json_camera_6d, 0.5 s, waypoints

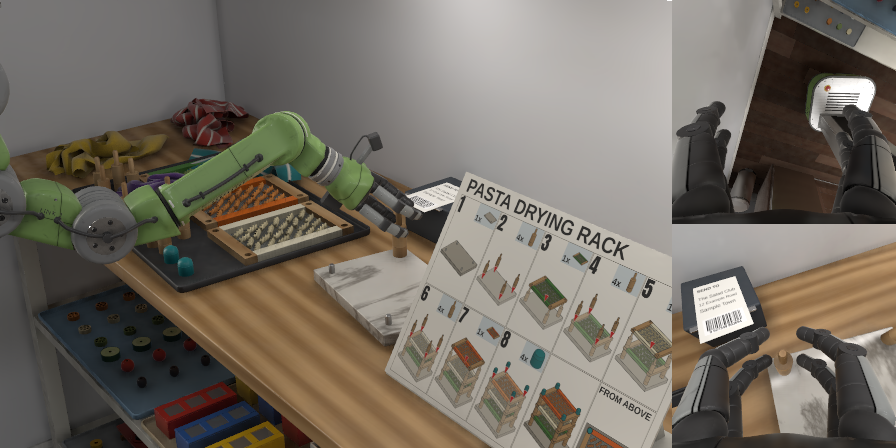R 112 -12 1758, 79 48 39, 20 39 -90, 29, tips 18 -23 147, 18 22 147, -18 23 147, -18 -23 147. L -906 -61 2052, 5 91 41, 81 20 -55, 126, tips 18 74 147, 18 -74 147, -18 -74 147, -18 74 147. Base. Camera 803, -5 -91 -41
{"right": {"position": [0.112, -0.012, 1.758], "rotation": [0.587, -0.781, -0.212, 0.198, 0.393, -0.898], "gripper": 0.029, "thumb": [0.018, -0.023, 0.147], "index": [0.018, 0.022, 0.147], "middle": [-0.018, 0.023, 0.147], "ring": [-0.018, -0.023, 0.147]}, "left": {"position": [-0.906, -0.061, 2.052], "rotation": [0.583, -0.357, 0.730, 0.811, 0.200, -0.549], "gripper": 0.126, "thumb": [0.018, 0.074, 0.147], "index": [0.018, -0.074, 0.147], "middle": [-0.018, -0.074, 0.147], "ring": [-0.018, 0.074, 0.147]}, "base": [0.000, 0.000, 0.000]}

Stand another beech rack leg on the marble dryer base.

{"right": {"position": [0.068, -0.076, 1.743], "rotation": [0.587, -0.781, -0.212, 0.198, 0.393, -0.898], "gripper": 0.033, "thumb": [0.018, -0.025, 0.146], "index": [0.018, 0.025, 0.147], "middle": [-0.018, 0.024, 0.147], "ring": [-0.018, -0.025, 0.146]}, "left": {"position": [-0.907, -0.060, 2.052], "rotation": [0.582, -0.358, 0.730, 0.811, 0.199, -0.550], "gripper": 0.126, "thumb": [0.018, 0.074, 0.147], "index": [0.018, -0.074, 0.147], "middle": [-0.018, -0.074, 0.147], "ring": [-0.018, 0.074, 0.147]}, "base": [0.000, 0.000, 0.001]}
